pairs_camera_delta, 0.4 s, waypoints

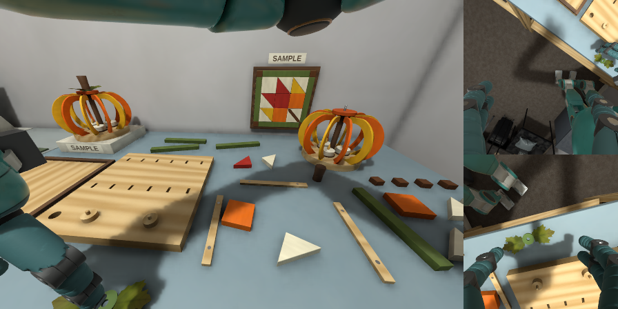R -186 116 153, 0 87 48, -96 -13 24, 104, tips 0 -61 145, 12 60 147, -12 60 147. L -417 -34 -105, 0 88 48, 90 -21 38, 126, tips 0 75 145, 12 -74 147, -12 -74 147. Base. Head -25 29. Camera 236, 0 -88 -48

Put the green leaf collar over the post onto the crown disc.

R: position x=+0 y=+0 z=+0 grip=+22 thumb thumb_x=+0 thumb_y=-13 thumb_z=+0 index index_x=+0 index_y=+11 index_z=+0 middle middle_x=+0 middle_y=+13 middle_z=+0 | L: position x=+0 y=+0 z=+0
